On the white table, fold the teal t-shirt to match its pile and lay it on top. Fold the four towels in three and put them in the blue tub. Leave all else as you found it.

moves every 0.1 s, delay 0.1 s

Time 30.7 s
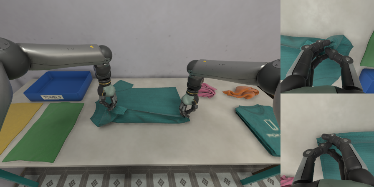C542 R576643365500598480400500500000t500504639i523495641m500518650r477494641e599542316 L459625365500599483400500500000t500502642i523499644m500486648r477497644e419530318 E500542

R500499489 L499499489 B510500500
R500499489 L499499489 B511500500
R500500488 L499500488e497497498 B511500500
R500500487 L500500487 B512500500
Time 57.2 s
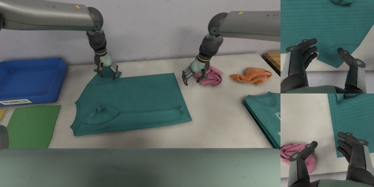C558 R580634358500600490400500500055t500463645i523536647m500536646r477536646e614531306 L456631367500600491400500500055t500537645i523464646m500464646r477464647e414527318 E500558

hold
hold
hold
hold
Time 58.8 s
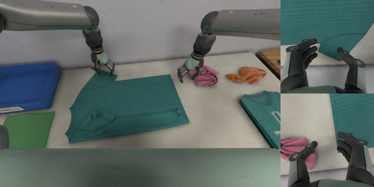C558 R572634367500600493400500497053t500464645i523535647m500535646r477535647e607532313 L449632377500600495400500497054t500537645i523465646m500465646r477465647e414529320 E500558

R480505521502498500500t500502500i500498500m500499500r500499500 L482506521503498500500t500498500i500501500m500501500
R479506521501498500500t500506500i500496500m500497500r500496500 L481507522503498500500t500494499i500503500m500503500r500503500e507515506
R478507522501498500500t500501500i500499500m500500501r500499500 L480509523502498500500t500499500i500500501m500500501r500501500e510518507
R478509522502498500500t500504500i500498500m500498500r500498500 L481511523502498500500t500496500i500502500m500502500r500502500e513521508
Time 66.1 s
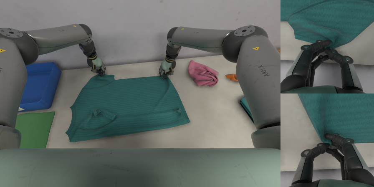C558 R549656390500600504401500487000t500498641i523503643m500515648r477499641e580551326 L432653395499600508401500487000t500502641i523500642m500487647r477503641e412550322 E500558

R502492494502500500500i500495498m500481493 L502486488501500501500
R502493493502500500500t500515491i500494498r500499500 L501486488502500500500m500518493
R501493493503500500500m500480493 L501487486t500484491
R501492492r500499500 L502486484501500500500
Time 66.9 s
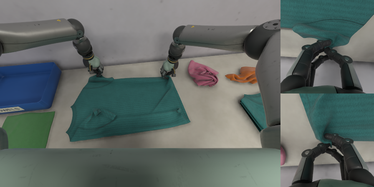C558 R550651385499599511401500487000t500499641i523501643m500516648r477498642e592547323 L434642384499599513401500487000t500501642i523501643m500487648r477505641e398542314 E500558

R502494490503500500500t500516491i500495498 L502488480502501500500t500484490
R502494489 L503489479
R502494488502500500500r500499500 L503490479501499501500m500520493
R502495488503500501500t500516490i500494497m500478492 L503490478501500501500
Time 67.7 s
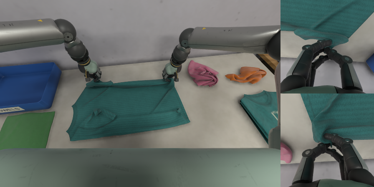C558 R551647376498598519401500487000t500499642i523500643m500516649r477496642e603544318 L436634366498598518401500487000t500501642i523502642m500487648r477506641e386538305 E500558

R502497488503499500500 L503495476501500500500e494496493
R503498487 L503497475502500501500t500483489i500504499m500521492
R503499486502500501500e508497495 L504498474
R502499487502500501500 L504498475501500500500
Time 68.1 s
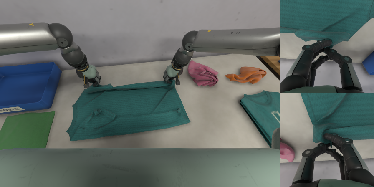C558 R552646372497598522401500487000t500500642i523500643m500516649r477496642e608543315 L437632355497598521401500487000t500501642i523502643m500487648r477506641e382537301 E500558

R502499488503500500500 L504499475501500500500i500504498r500501500
R502500488 L503501475501500500500
R502500487502500500500 L503502475501500500500
R502500487503500500500 L503503476502500500500
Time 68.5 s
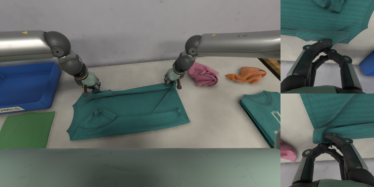C558 R553646367497597525401500487000t500500642i523500643m500516649r477496642e611543313 L439633345497597522401500487000t500501642i523503643m500487648r477507641e379538298 E500558

R503501488503500501500 L503504477
R503502488502500501500 L504505477501500501500
R503502489502500500500 L504506477501500501500e499500500
R502502489502500500500 L503507478502501500500
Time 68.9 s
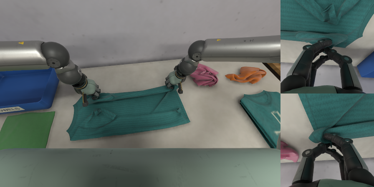C558 R554647362496596529401500487000t500500642i523500643m500516649r477496642e615544310 L440635335497597525401500487000t500501642i523503643m500487648r477507641e378539297 E500558

R501502489502500500500 L502507480
R501503490503500500500 L502508480501500500500
R501504490 L503508481502500501500
R502504490502500500500 L503509482502500501500
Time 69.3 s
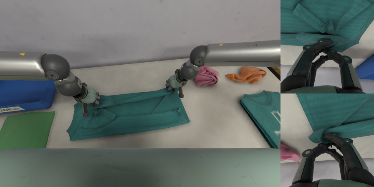C558 R554648358496594533401500487000t500500642i523500643m500516649r477496642e617545308 L441638327497596527401500487000t500501642i523503643m500487648r477507641e377541297 E500558

R503504491503500501500 L502509483
R502504491503500501500 L502510484501500500500
R501504492 L502510485502500500500
R501504493502500500500 L502510487502500500500
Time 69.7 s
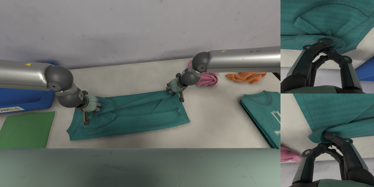C558 R554650354495593536401500487000t500500642i523500643m500516649r477496642e620547306 L442643320496596529401500487000t500501642i523503643m500487648r477507641e378545298 E500558

R501504493503500500500 L502510487502500500500
R502504494503499500500 L502510489502500501500
R502504494503499500500 L501509490
R501504495e500501499 L501509491501500500500
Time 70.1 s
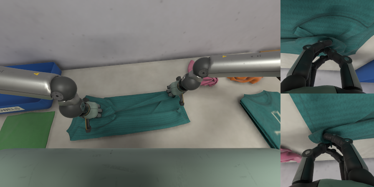C558 R555652352495592539401500487000t500500642i523500643m500516649r477496642e622549305 L443647315496595532401500487000t500501642i523503643m500487648r477507641e380548301 E500558

R501504496502500501500 L501509492502500500500e501514500
R500502497502500500500 L501506494e501512501
R500501498m500477491
hold
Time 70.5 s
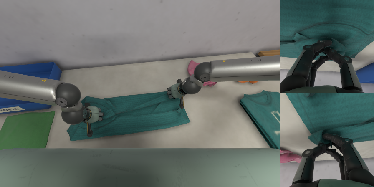C558 R555653351495591542401500487000t500500642i523500643m500516649r477496642e622549305 L443651313496594534401500487000t500501642i523503643m500487648r477507641e380553301 E500558

hold
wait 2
L499500499
R500500500 L499500501
hold
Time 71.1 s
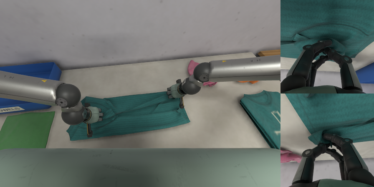C558 R555654351495591542401500487000t500500642i523500643m500516649r477496642e622550305 L443651313496594534401500487000t500501642i523502643m500487648r477507641e380553300 E500558

hold
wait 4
L500499499
R500496501499500500500 L500494502
R500493502498500500500 L499489505499500500500
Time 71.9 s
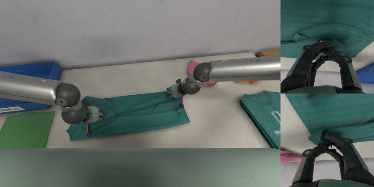C558 R555654351495591541401500487000t500500642i523499643m500516649r477496642e622549305 L443651313496594534401500487000t500501642i523502643m500487648r477507641e380552300 E500558

R500491503497500500500 L499486508498500500500
R500491504497500499500 L499485509497500500500
R499490505497500499500 L499484510
R499490505497500500500 L499483512498500500500
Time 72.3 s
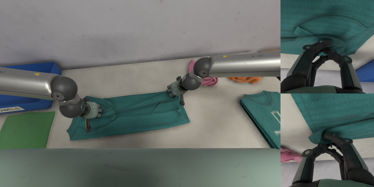C558 R555650353495593537401500487000t500500642i523499643m500516649r477496642e620546306 L443645318496595531401500487000t500501642i523502643m500487648r477507641e378547299 E500558

R499489506497500500500 L498482514498500499500
R499489507497500499500 L498481515498500499500
R499490508497500499500 L498481516498500500500e500481498
R499490509497500499500 L498482518498500500500e505477501
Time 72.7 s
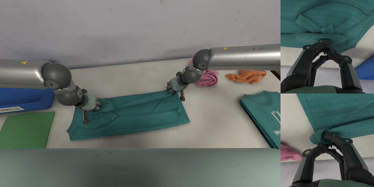C558 R555646356496594533401500487000t500500642i523499643m500516649r477496642e618544308 L442637324497596528401500487000t500501642i523503643m500487648r477507641e377541296 E500558

R499489510497500500500 L499482520498500500500e503482500
R499490510497500500500 L498482521498500500500e501488499
R498490511497500499500 L497483522498500500500
R498491512497500499500 L497484523498500500500
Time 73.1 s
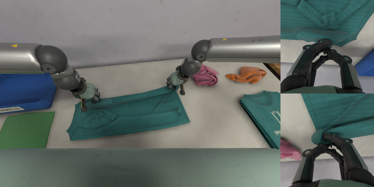C558 R554642360496596528401500487000t500500642i523499643m500516649r477496642e615541310 L441629333497597525401500487000t500501642i523503643m500487648r477507641e378535296 E500558

R498492513497500499500 L497485525498500500500
R498493513497500500500 L497486526498500500500
R499493513497500500500 L497488527498500499500
R499494514497500499500 L497490527498500499500e510488507
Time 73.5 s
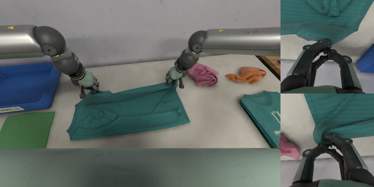C558 R553639366497597524401500487000t500500642i523499643m500516649r477496642e611539312 L440623344497598521401500487000t500501642i523503643m500487648r477507641e380532297 E500558

R498496514497500499500 L497492527498500500500e514484510
R498497514497500500500 L497493528499500500500e514489511
R498499514497500500500 L497495527498500500500
R498500513498500500500 L497497526
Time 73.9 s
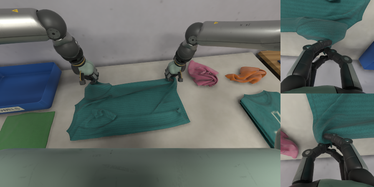C558 R552638373498598519401500487000t500500642i523499643m500516649r477496642e605539316 L438621357498598518401500487000t500501642i523503643m500487648r477507641e385527301 E500558

R499501513498499499500 L497500526499501500500
R499501513497499499500 L497502525498501500500
R498502512497500500500e482501509 L497503524498500499500
R499503511497500500500e483501508 L497505522
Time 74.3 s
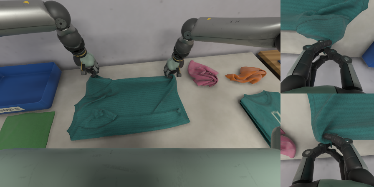C558 R552639379498599514401500487000t500500642i523499643m500516649r477496642e599539319 L437621369498599515401500487000t500501642i523503643m500487648r477507641e391528307 E500558

R499503510498500499500 L497506520499500500500
R499504509498500499500 L498506519498500500500
R499505508497500500500 L498507517498500500500
R499505507497500500500 L498508515498500500500
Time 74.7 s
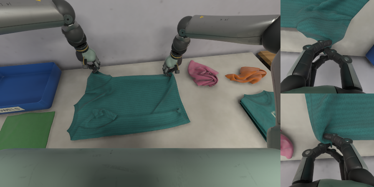C558 R551641383499599510401500487000t500500642i523499643m500516649r477496642e593541322 L436624378499599512401500487000t500501642i523503643m500487648r477507641e397530312 E500558

R500504505497500499500 L498508513498500500500
R500503504497500499500 L499506510
R500501502 L500503505500500500500
L500500500
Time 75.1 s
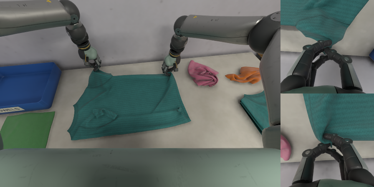C558 R551643386500600505401500487000t500500642i523499643m500516649r477496642e588542324 L435628383499600509401500487000t500501642i523503643m500487648r477507641e401533315 E500558

hold
hold
hold
hold
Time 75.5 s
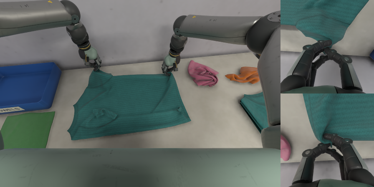C558 R551643386500600505401500487000t500500642i523499643m500516649r477496642e588542324 L435628383499600509401500487000t500501642i523503643m500487648r477507641e401533315 E500558

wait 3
R501501499501500500500 L500503499
R501503499503500501500 L500507499502500500500
R501504498504500501500 L501510497e501502501
R501504498504500501500 L502510495503500501500e499503500
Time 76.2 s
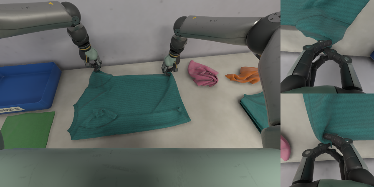C558 R551644386499600508401500487000t500500642i523499643m500516649r477496642e590543323 L435630383499599511401500487000t500501642i523503643m500487648r477507641e400533314 E500558

R501505497503500500500 L502509492503500501500
R501505496503500500500 L502508489503500500500
R501504495504500501500 L502505486503500500500
R502504494504500501500 L503503483502500500500
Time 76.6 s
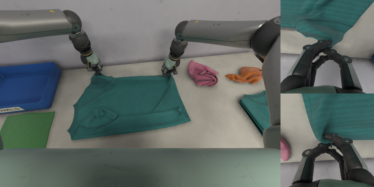C558 R551646385498599513401500487000t500500642i523499643m500516649r477496642e594544322 L436634380498599515401500487000t500501642i523503643m500487648r477507641e396535312 E500558

R503503492503500500500 L504502482502500500500
R503502492503500500500 L503501481503500500500
R502501491504500501500 L503501481
R502500490504499501500 L503500481502500501500
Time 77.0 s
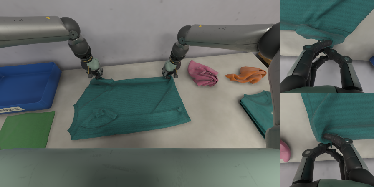C558 R552648383498598518401500488000t500500642i523499643m500516649r477496642e599545319 L437635373498598519401501487000t500501642i523503643m500487648r477507641e391536309 E500558

R502500490503499500500 L504500479503500501500
R503500490503500500500 L503500479e492499493
R502500490503500501500 L503501479502500500500e495498495
R502499490504500501500 L503501479503500500500
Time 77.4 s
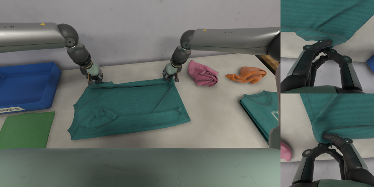C558 R552648379497597523401500487000t500500642i523499643m500516649r477496642e604545317 L438636364497598522401500487000t500501642i523503643m500487648r477507641e387535305 E500558

R502499490504500500500 L503501478
R502500489503500500500 L503502478502500501500
R502501489503500501500 L503503478503501501500
R502501489503500501500e508500495 L503503478
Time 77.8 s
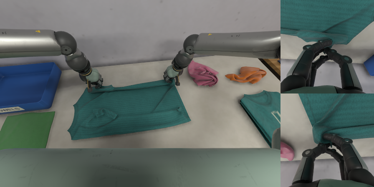C558 R553648375496596528401500487000t500500642i523499643m500516649r477496642e609545314 L440637356497597526401500487000t500501642i523503643m500487648r477507641e384536303 E500558

R503501490504500500500e505499497 L504503479502500500500
R502500490504500500500 L504504479503500500500
R502501490503500501500 L503505479503500501500
R502501491503500501500 L503504480502500501500
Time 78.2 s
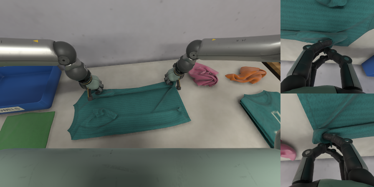C558 R554649371496594533401500487000t500500642i523499643m500516649r477496642e613545312 L441639347497595530401500487000t500500642i523503643m500487648r477507641e382537301 E500558

R502502490503500500500 L503505481502500500500
R502502491504500500500 L502507482502500500500
R502502491504500500500 L502508482503500500500e502502502
R502503491503500501500 L502507483503500501500e502504503
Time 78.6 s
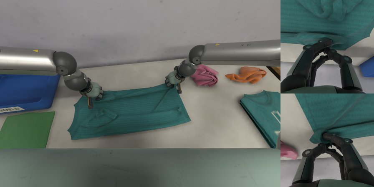C558 R554650368495592538401500487000t500500642i523499643m500516649r477496642e616546310 L442642339496594533401500487000t500500642i523503643m500487648r477507641e381539301 E500558

R502503492503500501500 L503507484503500501500e502505503
R501503493504500500500 L502508485502500500500m500522491e501507502
R501504493504500500500 L502508487502500500500e499513501
R501503494504500501500 L501509488502500500500e497518501
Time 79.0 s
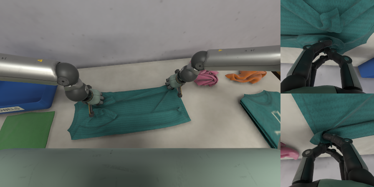C558 R555651365495590543401500487000t500500642i523499643m500516649r477496642e618548308 L443645333495593537401500487000t500500642i523503643m500487648r477507641e381543301 E500558

R501503494503500501500 L501509488503500501500e500517501
R501503494503500500500 L501508489503500501500e502512503
R501503495504500500500 L502507492503500500500
R501503496503500500500 L501507493502500500500
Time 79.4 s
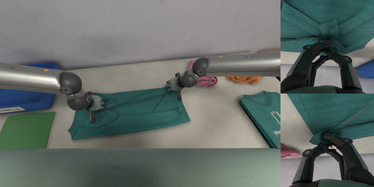C558 R555653363494588547401500487000t500500641i523499643m500516649r477496642e620550306 L443649329495591540401500487000t500500642i523503643m500487648r477507641e381549302 E500558

R501500498502500500500
L500501497
hold
hold
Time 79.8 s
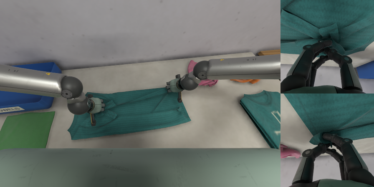C558 R555654362494587549401500488000t500500641i523499642m500516649r477496642e621551305 L443651327495591541401500487000t500500642i523503643m500487648r477507641e382550302 E500558

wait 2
L501499497
L501499495
L501499493
L502499491
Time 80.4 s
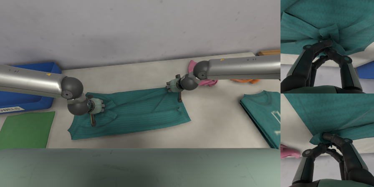C558 R555654362494587549401500488000t500500641i523499642m500516649r477496642e621551305 L444651326495591541401500487000t500500642i523503643m500487648r477507641e382550303 E500558

L503499490
L502499490
L502498491
L502498491
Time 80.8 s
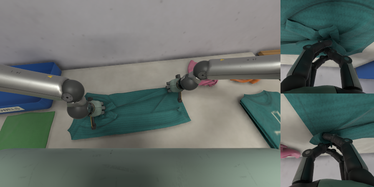C558 R555654362494587549401500488000t500500641i523499642m500516649r477496642e621551305 L444651322495591541401500487000t500500642i523503643m500487648r477507641e384550304 E500558

L502499492
L502500493
hold
hold
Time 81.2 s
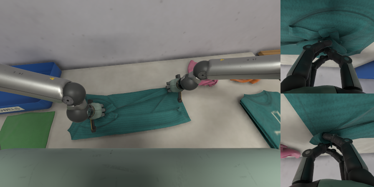C558 R555654362494587549401500488000t500500641i523499642m500516649r477496642e621551305 L445650320495591541401500487000t500500642i523503643m500487648r477507641e385550306 E500558

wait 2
R501500498
Rt500512493i500499500m500480493r500501501 L500499498t500487492i500501499m500519493r500498501
R501499497t500499499i500506502m500488495r500509503 Lt500499498i500494502m500511496r500490503
R501499497t500492503i500509504m500491498r500511505 L500499497t500506502i500492504m500508498r500487505
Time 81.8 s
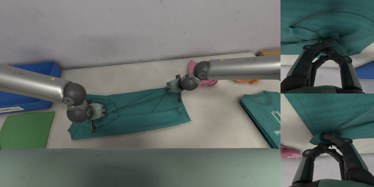C558 R556654362494587549401500488000t500500642i523499643m500517649r477497642e621551305 L445650319495591541401500487000t500501642i523502643m500487649r477507642e385550306 E500558

R501499497t500487503i500513503m500495497r500514504 L500499497501500500500t500511503i500488504m500503498r500485505
R502499497t500489503i500509503m500493497r500507502 Li500493503m500506498r500492503
R502499497t500488502i500511502m500497497r500507501 L500499498t500512502i500493501m500502497r500493501
Ri500506502m500497499r500503501 L500499498t500506501i500498500m500502498r500497500
